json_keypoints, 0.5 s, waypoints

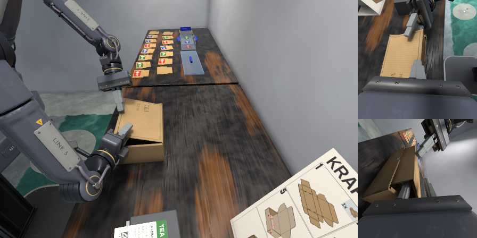R 538 -71 895, 34 93 -12, 34 0 94, 36. L 510 30 921, 12 -64 -76, -99 1 -17, 0. Base. Camera 664 -554 1307, 7 79 -61, 99 -11 -2
{"right": {"points": [497.5, -183.4, 910.2, 528.6, -71.5, 869.0, 547.6, -71.4, 921.3]}, "left": {"points": [494.8, 106.6, 1012.5, 499.9, 30.1, 919.7, 519.6, 30.0, 923.0]}, "base": [0.0, 0.0, 0.000]}

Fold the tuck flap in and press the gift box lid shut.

{"right": {"points": [473.2, -215.7, 920.2, 526.5, -116.5, 870.2, 545.7, -116.1, 922.3]}, "left": {"points": [494.3, 106.2, 1011.9, 499.8, 29.8, 919.0, 519.6, 29.7, 922.4]}, "base": [-0.1, 0.5, 0.000]}
